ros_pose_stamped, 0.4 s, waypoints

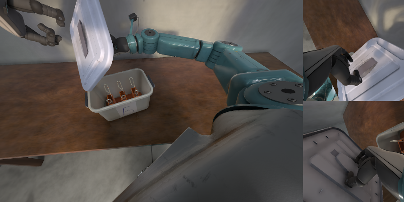R 563 -105 349, 1 82 58, 51 49 -71, 22, tips 17 21 106, 17 73 107, 6 44 70. L 562 -70 373, 0 -82 -58, -50 -50 71, 19, tips 17 -23 107, 17 -70 108, 6 -44 74. Base. Head -40 54. Camera 172 -47 490, 44 -38 -81, -65 -76 0
right_pose: {position: {x: 0.5626, y: -0.1050, z: 0.3493}, orientation: {x: -0.445, y: -0.117, z: -0.235, w: 0.856}}
right_gripper: {position: 0.0224}
right_thumb: {thumb_x: 0.0167, thumb_y: 0.0210, thumb_z: 0.1062}
right_index: {index_x: 0.0165, index_y: 0.0730, index_z: 0.1074}
right_middle: {middle_x: 0.0063, middle_y: 0.0437, middle_z: 0.0697}
left_pose: {position: {x: 0.5619, y: -0.0695, z: 0.3734}, orientation: {x: 0.856, y: -0.232, z: 0.118, w: 0.445}}
left_gripper: {position: 0.0194}
left_thumb: {thumb_x: 0.0172, thumb_y: -0.0226, thumb_z: 0.1066}
left_index: {index_x: 0.0172, index_y: -0.0704, index_z: 0.1075}
left_middle: {middle_x: 0.0062, middle_y: -0.0436, middle_z: 0.0742}
base: {forward: 0.0000, left: 0.0000, turn_left: 0.000}
head: {pan: -0.706, tilt: 0.947}

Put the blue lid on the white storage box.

right_pose: {position: {x: 0.5622, y: -0.1052, z: 0.3494}, orientation: {x: -0.446, y: -0.118, z: -0.234, w: 0.856}}
right_gripper: {position: 0.0191}
right_thumb: {thumb_x: 0.0165, thumb_y: 0.0234, thumb_z: 0.1058}
right_index: {index_x: 0.0167, index_y: 0.0703, index_z: 0.1066}
right_middle: {middle_x: 0.0063, middle_y: 0.0437, middle_z: 0.0693}
left_pose: {position: {x: 0.5651, y: -0.1099, z: 0.3461}, orientation: {x: 0.860, y: -0.231, z: 0.110, w: 0.442}}
left_gripper: {position: 0.0193}
left_thumb: {thumb_x: 0.0165, thumb_y: -0.0223, thumb_z: 0.1066}
left_index: {index_x: 0.0172, index_y: -0.0706, index_z: 0.1076}
left_middle: {middle_x: 0.0062, middle_y: -0.0437, middle_z: 0.0748}
base: {forward: -0.0001, left: -0.0002, turn_left: 0.000}
